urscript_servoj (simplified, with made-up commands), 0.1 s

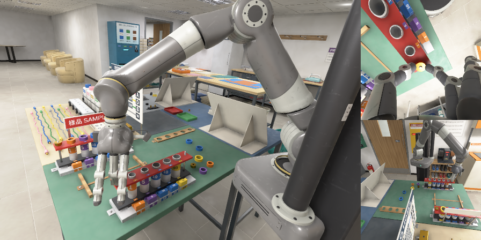R joints -56 32 17 96 -26 63 -106, 250 536 942, -4 1 -100, -97 25 4, 21, tips 0 -24 176, 30 111 168, 0 21 177, -30 113 167. Torso joints 725. Base. Camera -275 549 1347, 86 -35 -37, -35 -94 8
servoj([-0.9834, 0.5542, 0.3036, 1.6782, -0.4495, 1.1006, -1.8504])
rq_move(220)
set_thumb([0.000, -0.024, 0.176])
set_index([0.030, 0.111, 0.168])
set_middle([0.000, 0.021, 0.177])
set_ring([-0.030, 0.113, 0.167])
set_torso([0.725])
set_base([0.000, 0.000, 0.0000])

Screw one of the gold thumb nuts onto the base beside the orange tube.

servoj([-1.0479, 0.5350, 0.2177, 1.6959, -0.3836, 1.0676, -1.4355])
rq_move(244)
set_thumb([0.000, -0.012, 0.171])
set_index([0.030, 0.107, 0.171])
set_middle([0.000, 0.005, 0.172])
set_ring([-0.030, 0.105, 0.172])
set_base([0.000, 0.000, -0.0004])
